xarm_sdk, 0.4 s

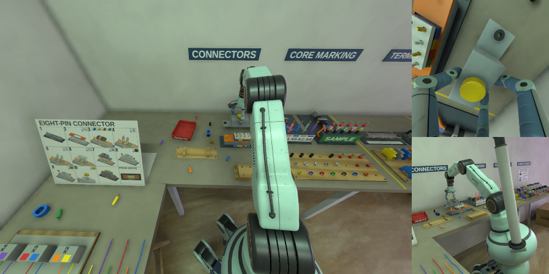R 387 -488 81, -1 0 -100, 70 -72 0, 53, tips 0 -46 147, 20 21 144, -20 21 144. Base. Head -45 45. Camera 40 153 609, 50 -50 -71, -70 -71 0
arm.set_servo_cartesian([386.8, -488.1, 80.6, -179.7, 0.2, 44.0])
arm.set_gripper_position(318)
arm.move_thumb(0.0, -45.7, 146.8)
arm.move_index(19.8, 21.3, 144.0)
arm.move_middle(-19.8, 21.2, 144.1)
base.move(0.0, 0.0, 0.0)
head.move(-44.6, 45.1)

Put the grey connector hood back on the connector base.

arm.set_servo_cartesian([344.6, -444.4, 128.4, -179.6, 0.2, 44.0])
arm.set_gripper_position(232)
arm.move_thumb(0.0, -32.2, 144.7)
arm.move_index(23.9, 14.8, 144.0)
arm.move_middle(-23.4, 14.7, 144.1)
base.move(-0.1, 0.0, 0.0)
